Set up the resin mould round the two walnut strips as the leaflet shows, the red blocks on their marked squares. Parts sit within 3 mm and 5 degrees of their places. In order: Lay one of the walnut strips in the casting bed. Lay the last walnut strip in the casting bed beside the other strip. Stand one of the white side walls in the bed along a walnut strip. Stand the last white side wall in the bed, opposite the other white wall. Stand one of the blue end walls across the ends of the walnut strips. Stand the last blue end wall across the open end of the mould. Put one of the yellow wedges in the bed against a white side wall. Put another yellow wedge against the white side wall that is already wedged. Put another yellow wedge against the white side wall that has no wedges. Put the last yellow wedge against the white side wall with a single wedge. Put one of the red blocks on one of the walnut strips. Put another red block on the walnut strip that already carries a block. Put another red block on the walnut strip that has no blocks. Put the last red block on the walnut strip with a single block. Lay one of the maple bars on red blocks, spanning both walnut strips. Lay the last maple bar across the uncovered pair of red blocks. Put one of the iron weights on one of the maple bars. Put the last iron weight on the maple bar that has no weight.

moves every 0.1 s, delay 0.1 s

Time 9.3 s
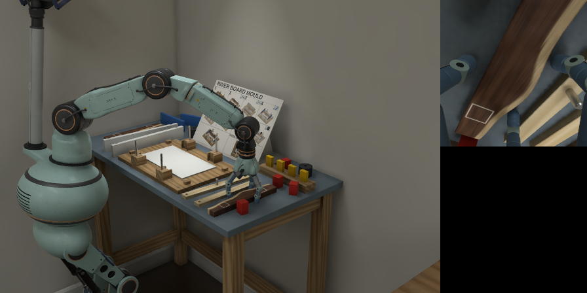C522 R521735699500600500436500577090t500447646i546526646m453526646e445639725

Rt500511500i489494500m511494500
Rt500502500i497498500m503498500
Rt500511498i487492497m513492497
Rt500521494i475485491m525485491
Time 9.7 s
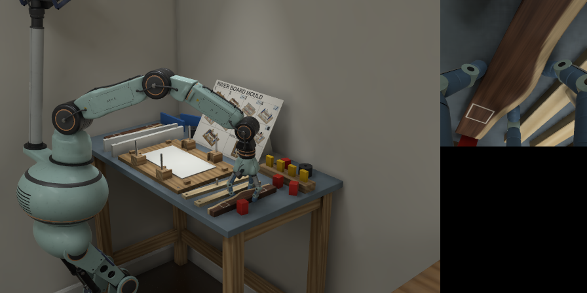C522 R521735699500600500436500577070t500457647i537522647m463522647e445639725

Rt500528491i468480486m532481486
Rt500529490i474481488m525481488
Rt500530490i484480491m517480491
Rt500528491i489479493m513479492
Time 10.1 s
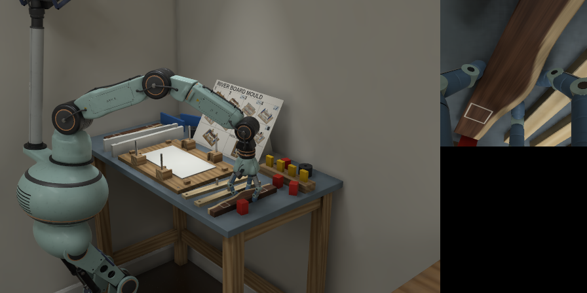C522 R521735699500600500436500577054t500457646i523521644m476521644e445639725

Ri489478493m513478492
Ri490477493m512478492
R500498500
R500491500i491478493m511478493
